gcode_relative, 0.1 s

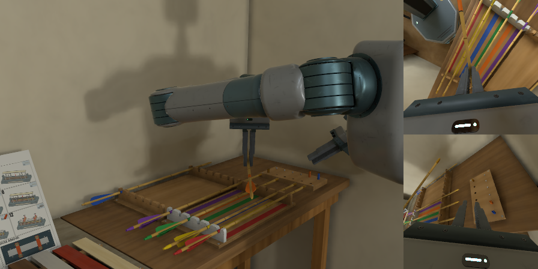R 678 -221 105, 54 59 -60, 16 -77 -61, 24. L 558 141 168, 0 0 -100, 46 89 0, 7. Base. Camera -620 803 581, 90 -38 -23, -39 -92 0

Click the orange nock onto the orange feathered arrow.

T1 G91 G1 X9.0 Y-5.0 Z-7.3 A-6.3 B-3.5 C3.2 S23.6
T2 G91 G1 X0.0 Y0.4 Z0.1 A0.2 B-0.2 C8.5 S0.5
